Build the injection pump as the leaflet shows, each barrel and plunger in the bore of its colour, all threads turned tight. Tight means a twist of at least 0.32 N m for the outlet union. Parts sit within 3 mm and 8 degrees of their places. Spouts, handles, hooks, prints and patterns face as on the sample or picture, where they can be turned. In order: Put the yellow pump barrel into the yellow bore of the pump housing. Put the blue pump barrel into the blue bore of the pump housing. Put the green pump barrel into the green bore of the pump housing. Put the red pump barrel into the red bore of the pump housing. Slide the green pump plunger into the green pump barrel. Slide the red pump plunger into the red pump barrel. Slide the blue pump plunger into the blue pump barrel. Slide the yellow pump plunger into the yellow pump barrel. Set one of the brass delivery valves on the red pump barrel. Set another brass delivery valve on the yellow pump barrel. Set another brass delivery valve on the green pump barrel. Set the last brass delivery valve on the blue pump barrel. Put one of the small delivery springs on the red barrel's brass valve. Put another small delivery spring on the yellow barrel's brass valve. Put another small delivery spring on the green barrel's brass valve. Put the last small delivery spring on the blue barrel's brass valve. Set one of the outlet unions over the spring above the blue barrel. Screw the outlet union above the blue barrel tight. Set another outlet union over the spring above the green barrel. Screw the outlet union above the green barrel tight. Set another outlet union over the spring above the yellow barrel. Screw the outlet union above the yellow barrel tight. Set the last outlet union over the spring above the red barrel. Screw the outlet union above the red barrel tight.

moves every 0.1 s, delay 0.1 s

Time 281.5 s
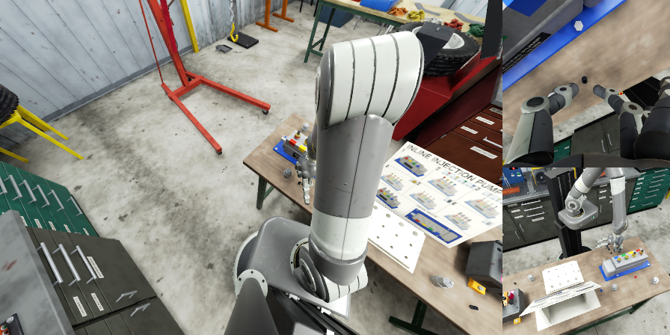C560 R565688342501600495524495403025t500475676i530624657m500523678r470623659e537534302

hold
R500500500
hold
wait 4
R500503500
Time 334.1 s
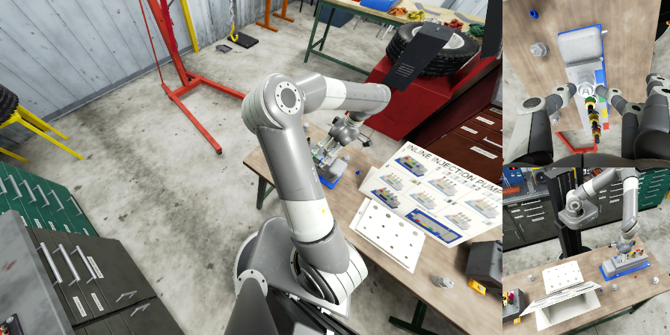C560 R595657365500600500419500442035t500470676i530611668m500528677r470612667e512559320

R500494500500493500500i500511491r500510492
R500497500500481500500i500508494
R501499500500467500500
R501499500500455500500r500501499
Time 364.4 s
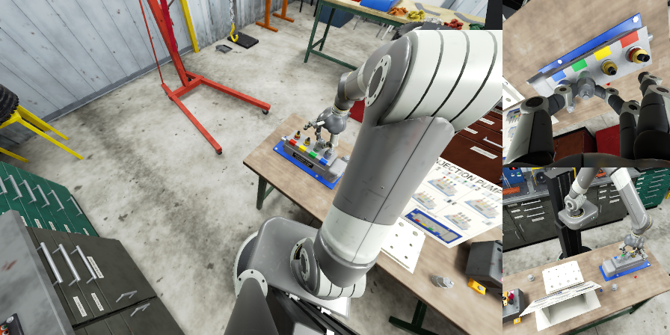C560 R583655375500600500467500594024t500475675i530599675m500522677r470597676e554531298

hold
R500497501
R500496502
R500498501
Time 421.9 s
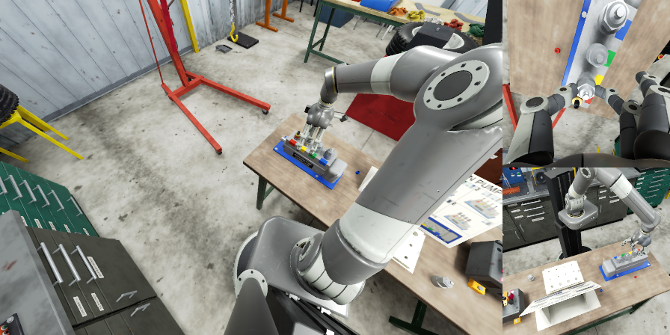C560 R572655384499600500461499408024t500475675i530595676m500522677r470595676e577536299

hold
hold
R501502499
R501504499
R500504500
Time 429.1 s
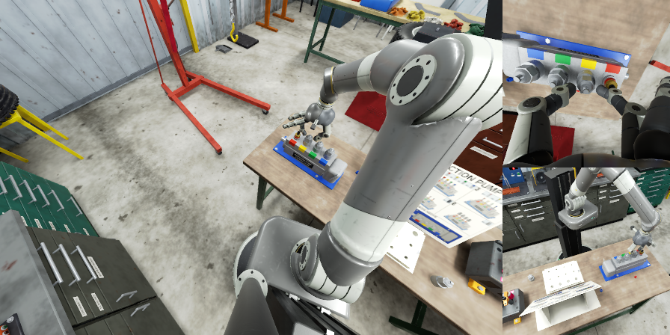C560 R572655384500600500411500546036t500469675i530625657m500529678r470625657e566534300

R500500500500449500500
R500500500500449500500
R500500500500449500500
R500500500500452500500
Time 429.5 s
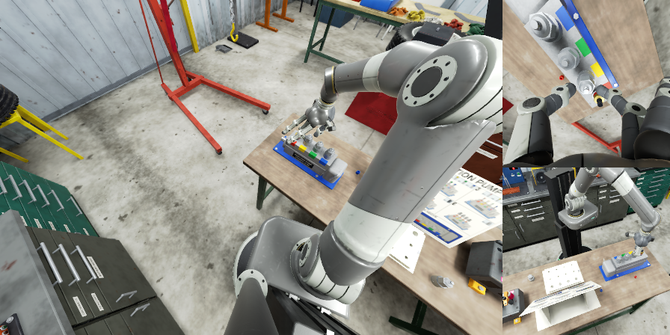C560 R572655384500600500405500469036t500469675i530625657m500529678r470625657e570534300

R500500500500461500500
R500502500500473500500
R500506500500487500500
R500509500t500504500m500496500
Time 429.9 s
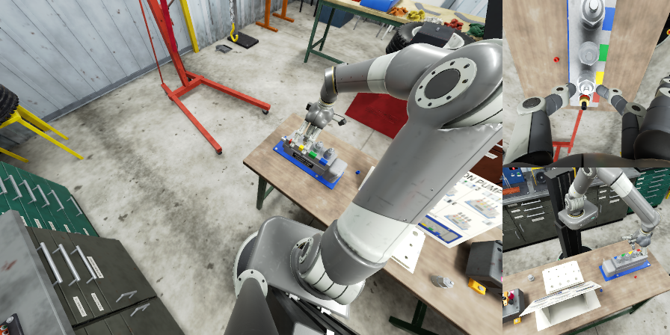C560 R572655384500600500439500420036t500469675i530625657m500529678r470625657e574535299

R500507500
R500503500m500496500
Rt500504500m500496500
R500501500500505500500t500504500m500501500
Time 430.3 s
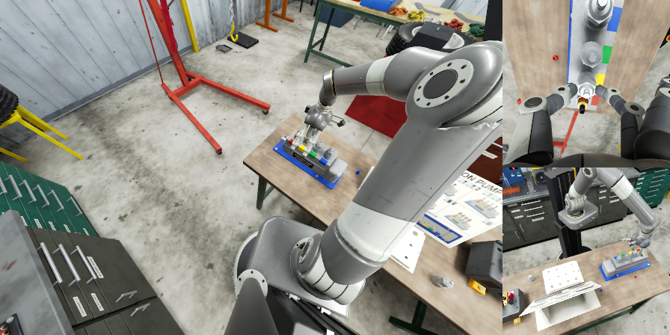C560 R572658384500600500442500419030t500472675i530625657m500526678r470625657e575536301

R500501500500516500500t500502500m500496499
R500500500500529500500t500512496i500497502m500480493r500495504
R500500499500541500500t500521491i500494506m500464484r500493506
R500500499500549500500t500526488i500493506m500459479r500493506
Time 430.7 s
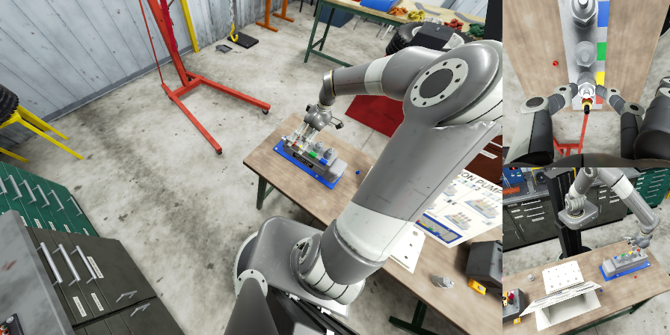C560 R572658384500600500424500435026t500474675i530624658m500524678r470624657e573536301

R500500500500552500500i500492506m500461480r500492506
R500500500500551500500t500527488i500492506m500460479r500492506
R500499500500551500500i500492506r500492506
R500499500500551500500t500526489i500492505r500492505
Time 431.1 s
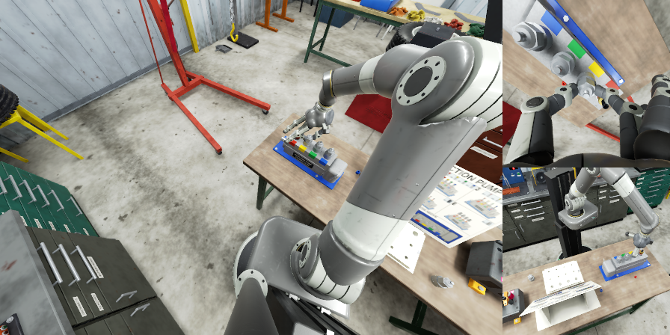C560 R572658384500600500400500507024t500475675i530614665m500523677r470614665e568535302

R500499500500551500500i500492505r500492505
R500499500500552500500i500492505r500492505
R500499500500552500500i500492505r500492505
R500499500500551500500i500493504r500492504
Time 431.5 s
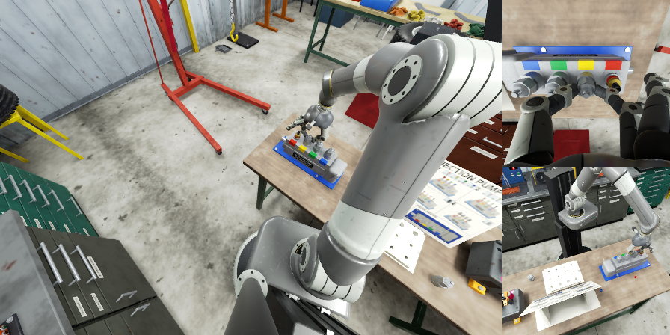C560 R572658384500600500435499576024t500475675i530605671m500523677r470605671e563535302

R500499500499552500500
R500499500499553500500
R499499500500554499500i500498500r500497501
R499499500500554499500
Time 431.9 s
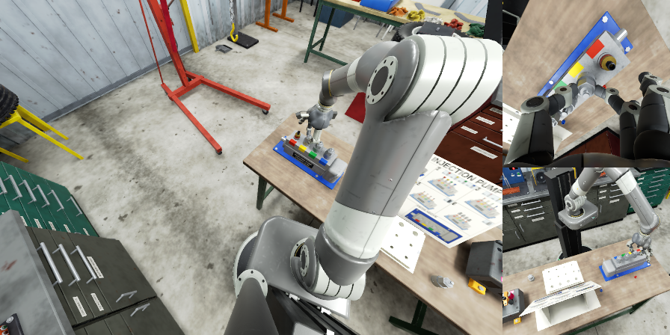C560 R572658384500600500510500599024t500475675i530599675m500522677r470597675e557535303

R500499500500554500500i500498501
R500499500500554500500i500497501
R500499500500554500500
R500499501500553500500e483502504
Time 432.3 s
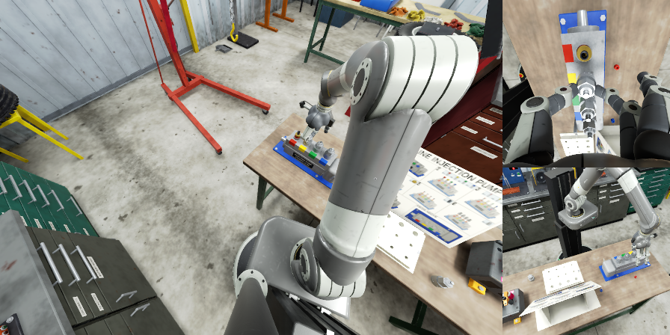C560 R572658384500600500581500559024t500475675i530597676m500522677r470595676e551535304

R500499501500545500500
R500499501500534500500
R500499501500520500500
R500499501500507500500
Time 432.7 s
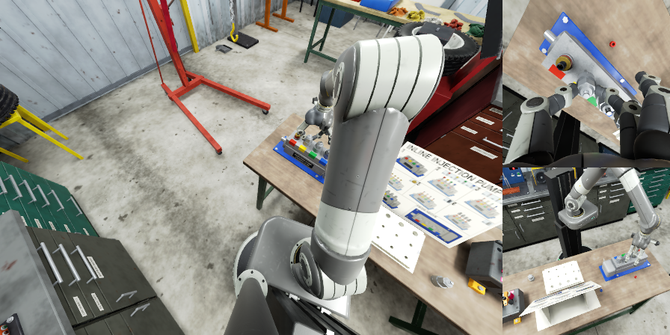C560 R572658384500600500600500495024t500475675i530594676m500523677r470595676e545536306

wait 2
Rt500516494m500474490
R500498500t500503499m500495499
Rt500499500m500501500
Rt500498500m500502500
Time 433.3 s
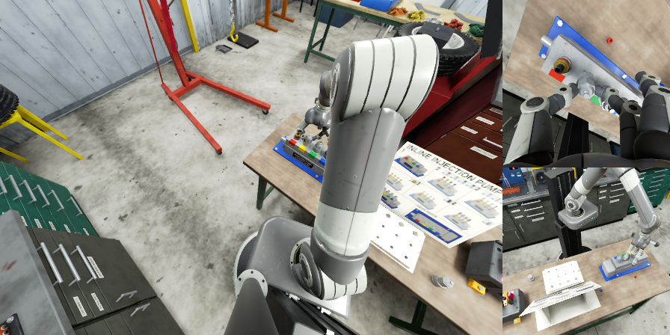C560 R572658384500600500599500488025t500475675i530594676m500523678r470595676e545536306

Rt500497500m500503500
Rm500502499
hold
Ri500511494m500502500r500511494
R500500500t500498500i500520489r500517491
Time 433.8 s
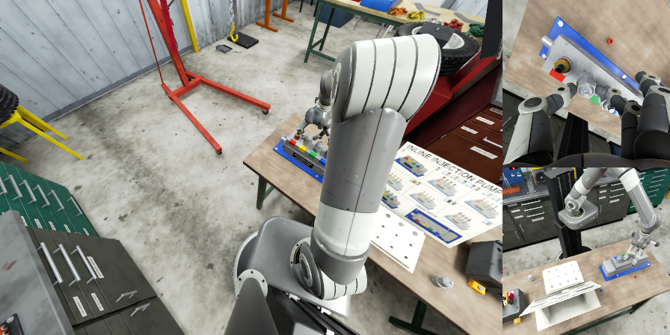C560 R572658384500600500599500489032t500471675i530594676m500527677r470595676e545536306

R500498500r500517490
R500496500i500515491r500516490
R500493500i500512491m500501500r500514490
R500493500500495500500i500510492r500511492
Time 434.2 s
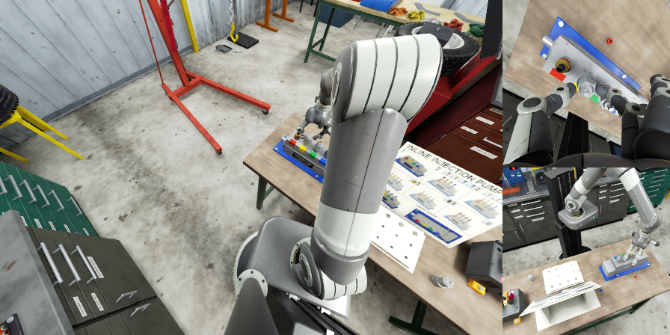C560 R572657384500600500599500489035t500470675i530615665m500528678r470616664e545536305

R501496500500483500500i500507494
R501499500500469500500
R500500500500457500500i500502498r500502498
R500500499500449500500
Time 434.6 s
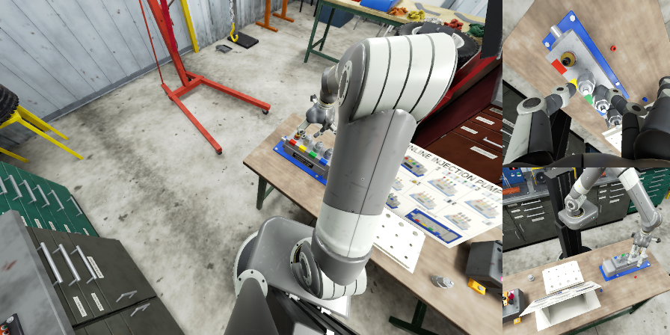C560 R572655384500600500597500523036t500469675i530623658m500529678r470624658e547535304

R500500499500446500500
R500500500500446500500
R500499500500448500500
R500499500500449501500
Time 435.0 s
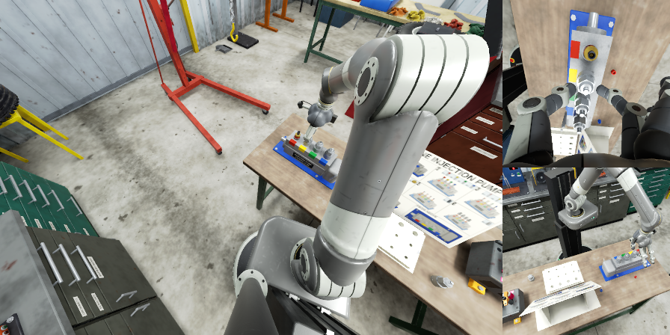C560 R572655384500600500549500587036t500469675i530624657m500529678r470625657e553534303

R500500500500449501500
R501500500500449500500
R500500500500449500500
R500500500500449500500
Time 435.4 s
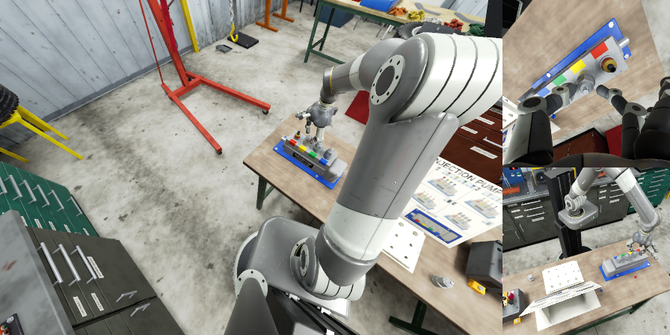C560 R572655384500600500473500596036t500469675i530624657m500529678r470625657e558534302

R500500500500449500500
R500500500500449500500
R500500500500449500500
R500500500500449500500
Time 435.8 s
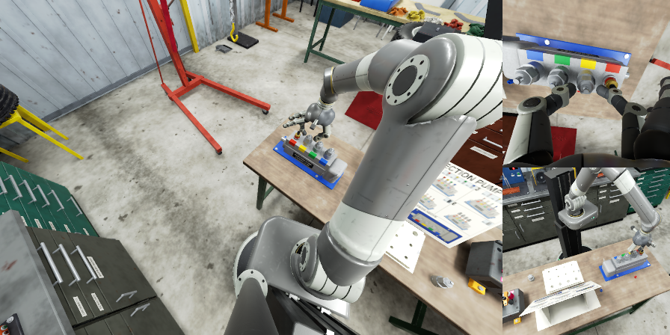C560 R572655384500600500412500548036t500469675i530624657m500529678r470625657e564534301

R500500500500449500500
R500500500500449500500
R500500500500449500500
R500500500500449500500
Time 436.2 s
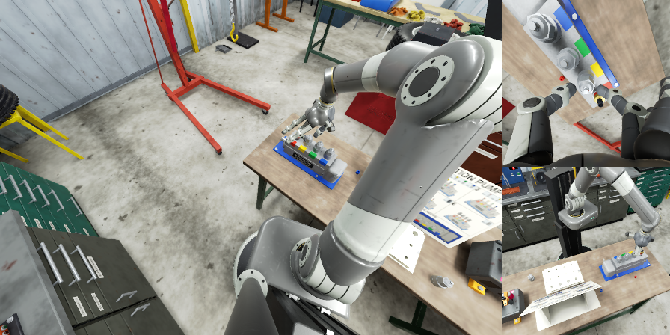C560 R572655384500600500404500471036t500469675i530624657m500529678r470625657e569534300

R500500500500454500500
R500500500500463500500e505501499
R500503500500476500500
R500507500
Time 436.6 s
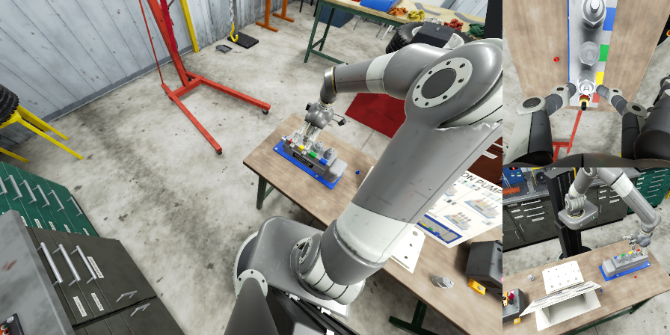C560 R572655384500600500441500420036t500469675i530624657m500529678r470625657e573535300

R500508499500499500500t500504500m500496500
R500506500
R500503500m500496500
Rt500504500m500496500
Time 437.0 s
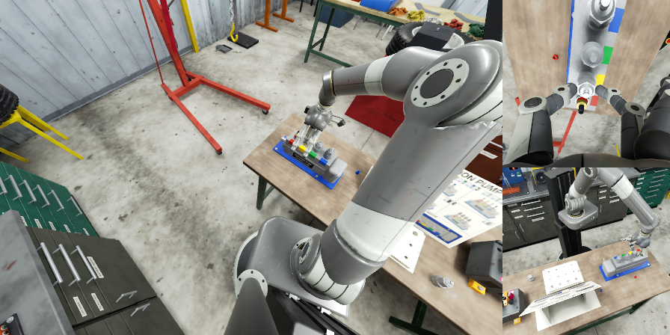C560 R572658384500600500444500417030t500472675i530624657m500526678r470625657e574536301

R501500500500508500500t500504500m500496500
R500500500500521500500t500505499i500499501m500492498r500499501
R500500500500535500500t500514495i500496504m500476490r500493506
R500500499500545500500t500524490i500493506m500462481
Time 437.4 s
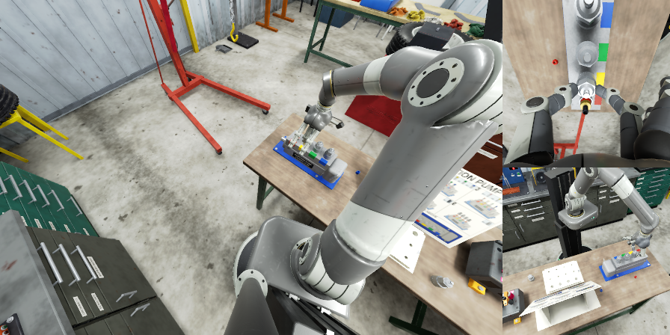C560 R572658384500600500427500431027t500474676i530624657m500524678r470624657e573536301

R500500500500550500500t500526488i500492506m500460479r500493506
R500500500500551500500t500527488i500492506m500460479r500492506
R500499500500552500500i500492506m500460480r500492506
R500499500500552500500i500492505r500492506
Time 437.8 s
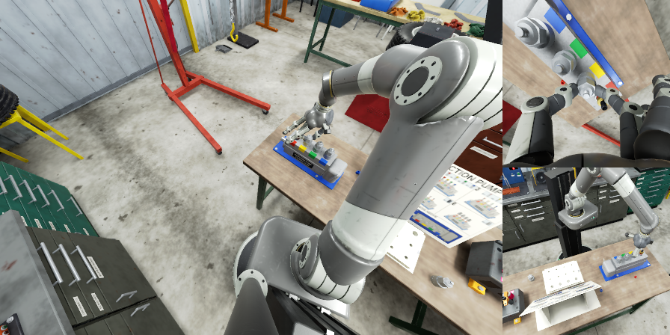C560 R572659384500600500400500501024t500476675i530615664m500523677r470615665e568535302

R500499500500551500500i500492505r500492505
R500499500500551500500i500492505r500492505
R500499500500551500500i500492505r500493504
R500499500500551500500i500492505r500493504
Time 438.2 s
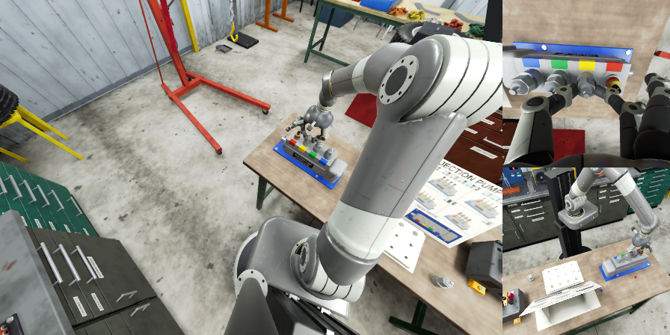C560 R572659384500600500431500572024t500475675i530606670m500523677r470606671e563535303

R500499500500552500500i500491504
R500499500500553500500
R499499500500553499500i500495502r500497501
R499499500500554500500
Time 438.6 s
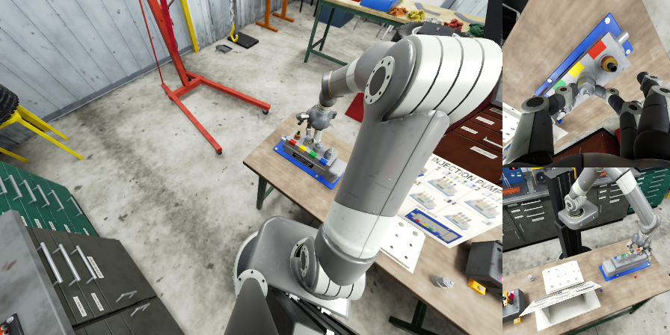C560 R572659384500600500505500600024t500475675i530596675m500523677r470600674e557535303

R500499500500554500500r500497501
R500499500500554500500r500496501
R500499500500554500500
R500499501500554500500
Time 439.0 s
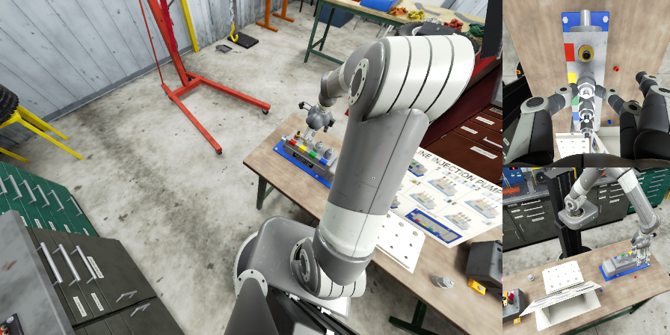C560 R572659384500600500577500564024t500475675i530595676m500523677r470595676e552535304

R500499501500552500500e482503504
R500499501500543500500
R500499501500531500500
R500498501500516500500
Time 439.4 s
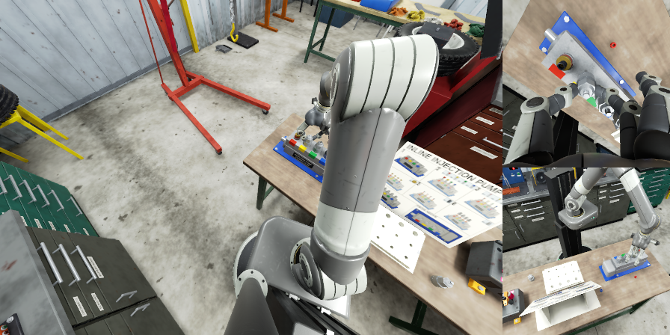C560 R572659384500600500600500497024t500476675i530595676m500523677r470594676e545536306

R500498501500505500500
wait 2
Rt500519493m500471488
Rt500506498m500491497
Rt500499500m500501500
Rt500498500m500502500
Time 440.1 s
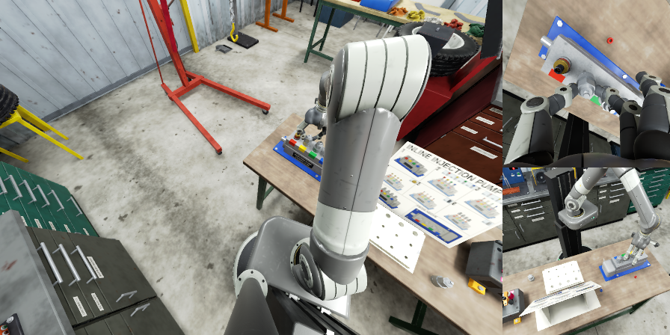C560 R572659384500600500599500488025t500475675i530595676m500523678r470594676e543536306

Rt500497500m500503500
hold
Rt500498500i500502499r500502499
R500500499t500498500i500511495m500501500r500511495
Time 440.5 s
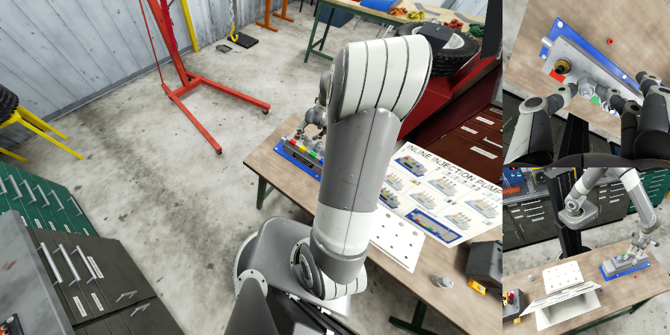C560 R572658385500600500599500488031t500472675i530595676m500527678r470594676e543536306

Rt500498500i500520489m500502500r500520489
R500498499i500520488
R500496499t500498500i500516489r500516490
R500494500i500512491r500512491
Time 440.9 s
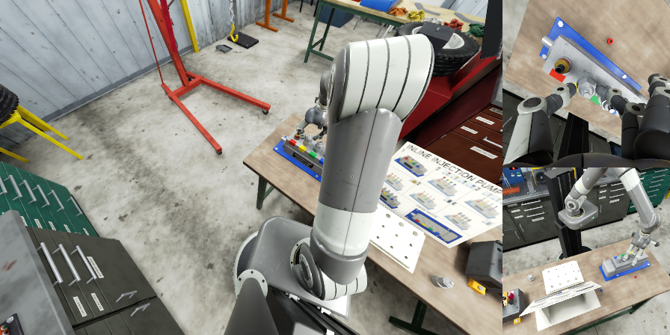C560 R572658384500600500599500488035t500470675i530614666m500528678r470612666e543536306

R501493500500497500500i500508493r500509492
R501495500500485500500i500505496r500505496
R500498500500472500500r500503497
R500500500500459500500r500503497
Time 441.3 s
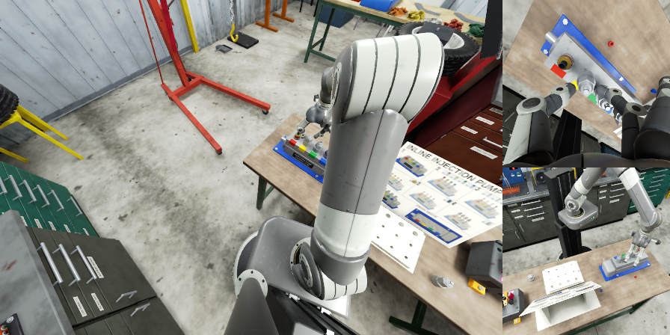C560 R572655384500600500600500504036t500469675i530624657m500529678r470620661e544535305

R500500500500450500500r500505496
R500500500500447500500r500505496
R500500500500446500500r500508493
R500500500500446500500r500504496
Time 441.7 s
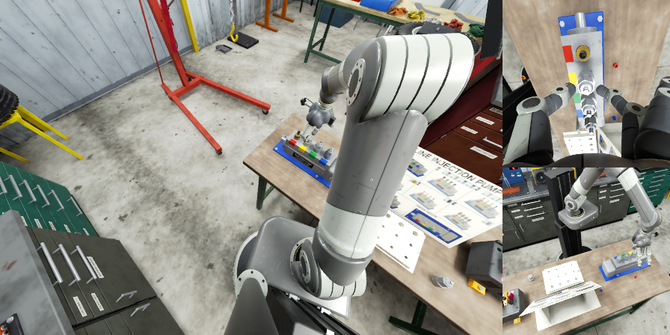C560 R572655385500600500569500572036t500469675i530625657m500529678r470622659e550534303

R500500499500447500500
R500500499500448500500
R501500500499448500500
R501500500499449500500
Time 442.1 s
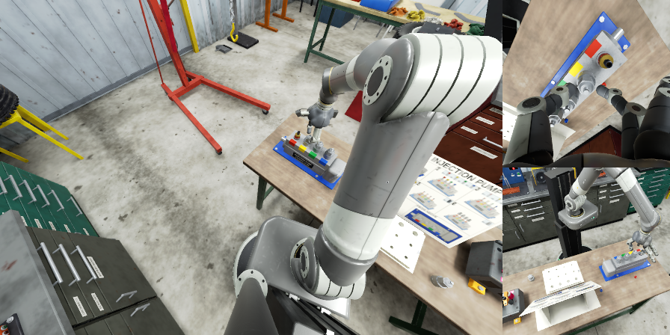C560 R572655384500600500494500600036t500469675i530624657m500529678r470625657e556534302

R500500500500449500500
R500499500500449500500
R500499500500449500500
R500500500500449500500
